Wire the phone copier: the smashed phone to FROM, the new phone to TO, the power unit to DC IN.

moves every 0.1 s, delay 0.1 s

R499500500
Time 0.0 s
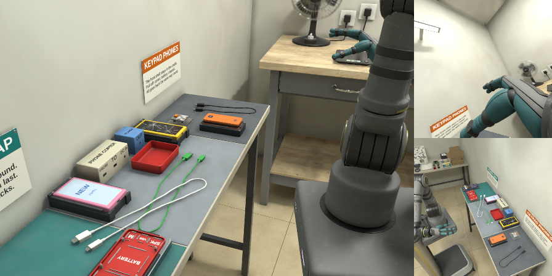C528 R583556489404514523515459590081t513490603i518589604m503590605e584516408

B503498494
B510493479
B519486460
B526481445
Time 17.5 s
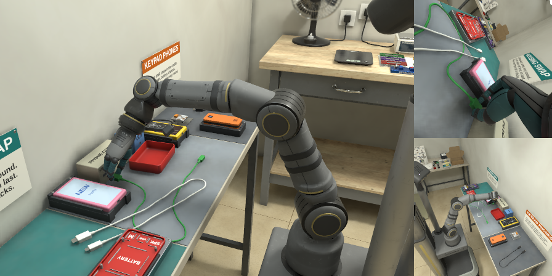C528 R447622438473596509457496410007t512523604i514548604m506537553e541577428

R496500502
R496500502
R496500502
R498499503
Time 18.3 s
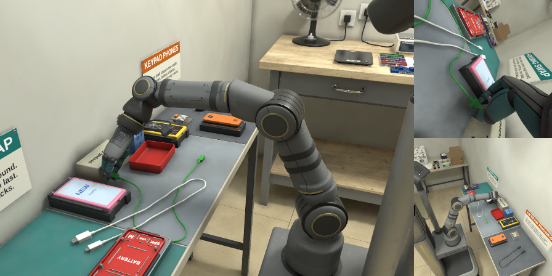C528 R445622439469594512457498410007t512523604i513548604m506537553e540578428

R496501501t501510497i502490496
Rt501512497i502488496
Rt501514496i503486494
R499500501t501517495i503484493
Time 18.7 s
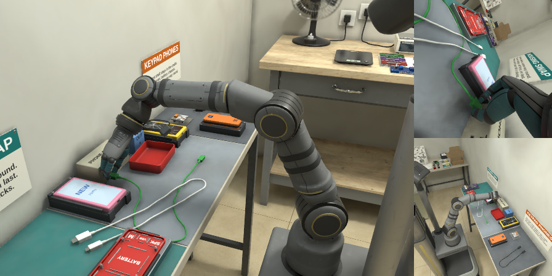C528 R444622439470594513457499410007t512523604i514548604m506537553e539578428

Rt501519494i502482492
Rt502521493i499481491
Rt505513496i495488494
Rt507516495i499486493
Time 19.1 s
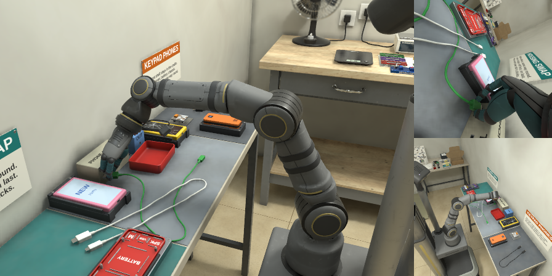C528 R444622440470594513457499410005t508524604i518546604m506537553e539578428

Rt507520493i502484492
Rt506522492
Ri501482491
R501500500
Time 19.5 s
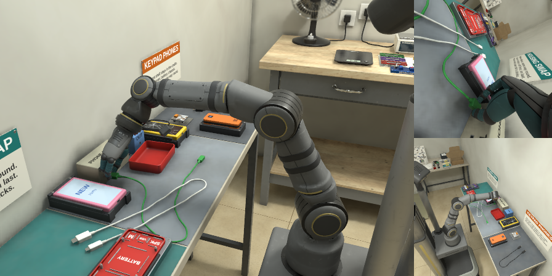C528 R444622439470594513457499410006t511523604i516546604m506537553e539578428

R505500499
R511500499500499500500
R517500502500498501500t504516495i501486493
R521500505501496501500t504509498i500492497
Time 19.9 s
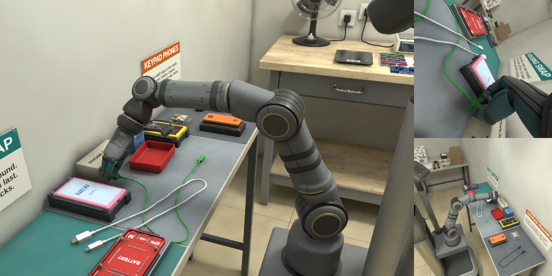C528 R445622439469594513457499410006t512523604i515547604m506537553e541577428

R522501510501495501500t503509498i500493497
R521504511502495500500
R516508510501495500500
R511512506501496500500
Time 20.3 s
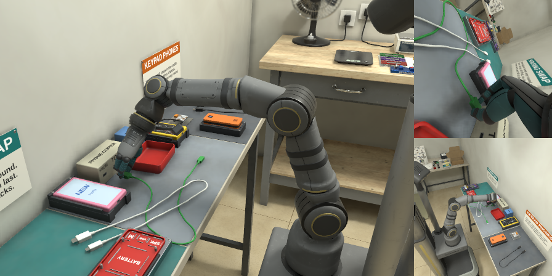C528 R452622441468594513461499408007t514523604i514548604m506537553e546575429

R505512504
R502509502t500509498
hold
R500502500
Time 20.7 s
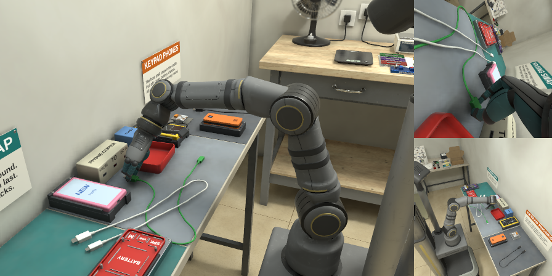C528 R455626443467594512465500406007t514523604i513548604m506537553e547575429

hold
hold
hold
Rt500505499i501495498
Rt500501500i500499500
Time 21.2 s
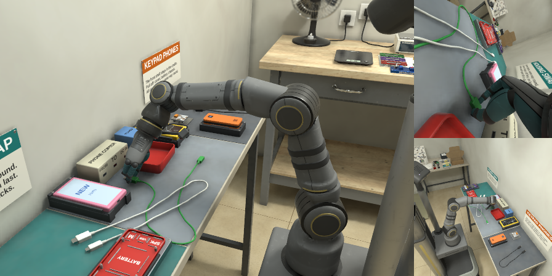C528 R455627443467594512465500406007t513523604i514548604m506537553e547575429

Rt500499500i500501500
Rt500499500i500502500
Rt500498500i500502500
Rt500497500i500502500
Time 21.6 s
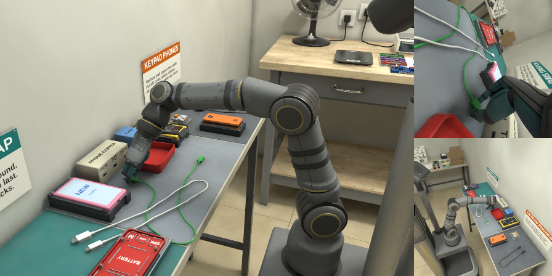C528 R455627443467594512465500406009t513521604i513549605m506537553e547575429

Rt500493500i499510500m500499502
Rt500488500i499516501m500500504
Rt500488500i500517501m500498506
Rt500493500i500511500m500499506
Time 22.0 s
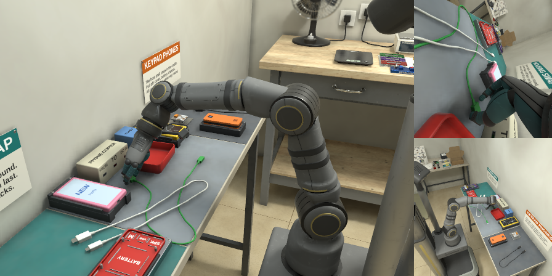C528 R455627443467594512465500406021t513515605i513559605m506537555e547575429

Rt500498500m500500505
Ri500502500
Rm500501502
hold
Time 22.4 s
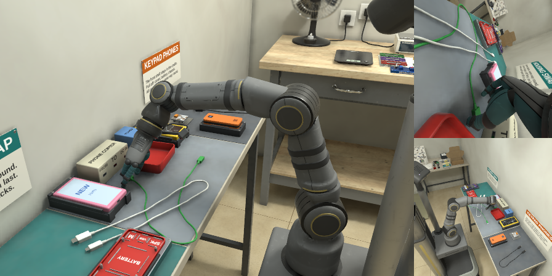C528 R455627443467594512465500406032t513508604i513570605m506536561e547575429

hold
hold
R500498501
R500494501
R500488501500500499500
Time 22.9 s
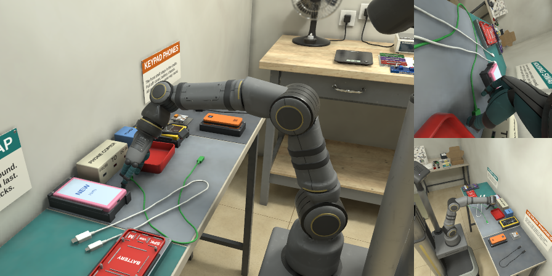C528 R455627443467594512465500406033t513508605i513570606m506537562e547575429

R500481500499500495500
R500477499498500493500
R500479499
R500484499
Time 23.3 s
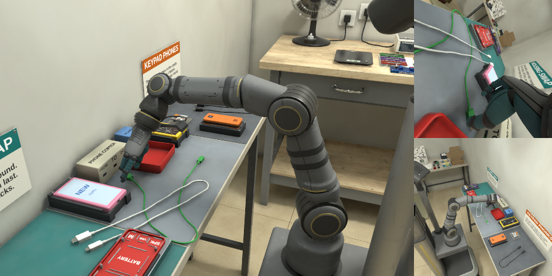C528 R455621443471595512465501406033t513508605i513570606m506537562e546575429

R500491500499500499500
R500496500
hold
hold
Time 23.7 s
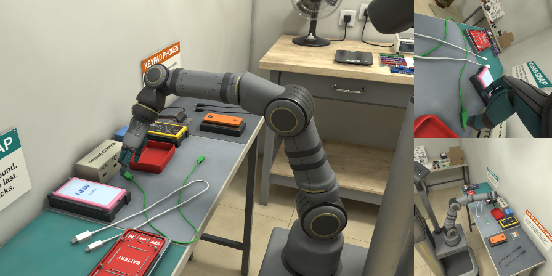C528 R456617442474596510465501406033t513508605i513570606m506537562e545575429

R499500502500501501500
R499500504500503501500
R498500504501507502500
R499500503501512503500
R499500502502516505500
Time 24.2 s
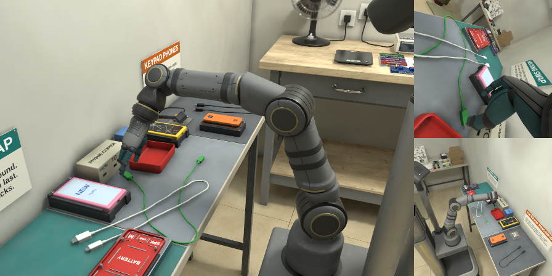C528 R455617443473596511462500407033t513508605i513570606m506537562e545575429

R500499502502519506500
R499499502503520506500
R499499502503520505500
R499500502504520504500
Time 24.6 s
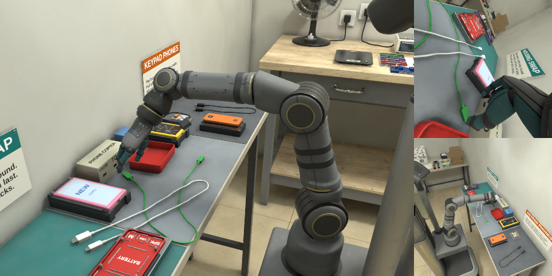C528 R455617444470593520444500417033t513508605i513570606m506537562e553573428

R499500502504520504500
R498500501504518504500
R498499501503515504500
R498500503503511503500
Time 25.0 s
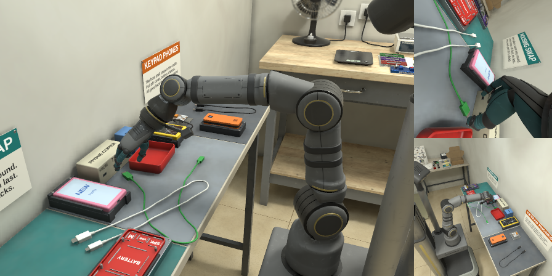C528 R455617445472591531426500433033t513508605i513570606m506537562e560572427

R498500505
hold
R499500503
hold
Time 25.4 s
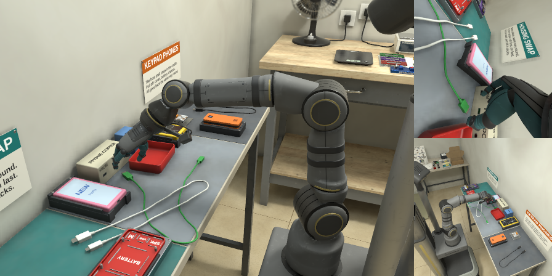C528 R454617446473589536420500440033t513508605i513570606m506537562e562571427

hold
hold
R499503502t500503500i500498500
R498508503500498500500t500505500i500496500
R496515504500496499500t500505500i500496500
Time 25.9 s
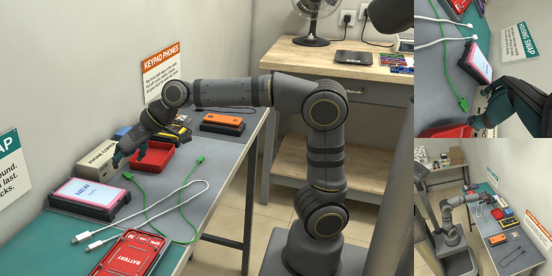C528 R454618446473589536420500440032t513509605i513570606m506537562e561571427

R496520505500495499500t500504500i500495500
R497520504500495500500t500504500i500495500
R498518503t500504500i500494500
R499513501t500504500i500494500
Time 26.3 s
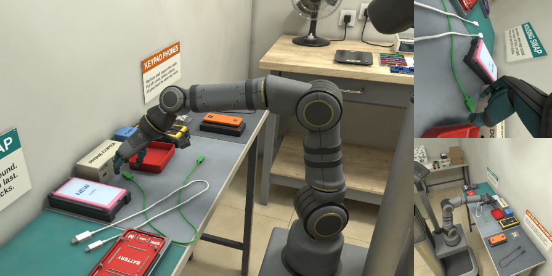C528 R453623448472589535423500436024t513514605i513564606m506537562e559572427

R499509500t500504500i500494500
R500505500t500504500i500494500
Rt500504500i500494500
Rt500505500i500494500
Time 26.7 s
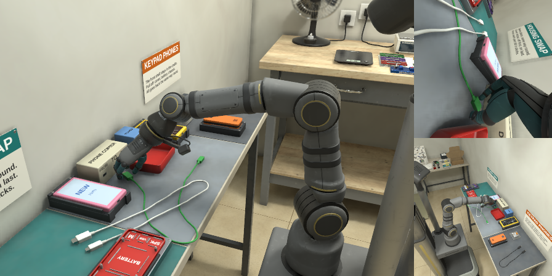C528 R452627448471589534424500435016t513519605i513557606m506537562e558572427

Rt500505500i500494500
Rt500505500i501493500
Rt500505500i501493500
Rt500501499i501495499
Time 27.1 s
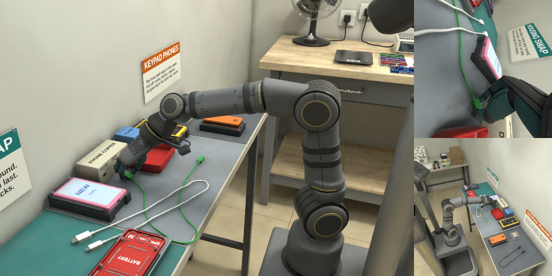C528 R452627448471589534424500435009t513523605i513552606m506537562e558572427

Rt501510497i502489496m500500499
Rt502518494i504481492m500500497
Rt503524491i505477489
Rm500500497
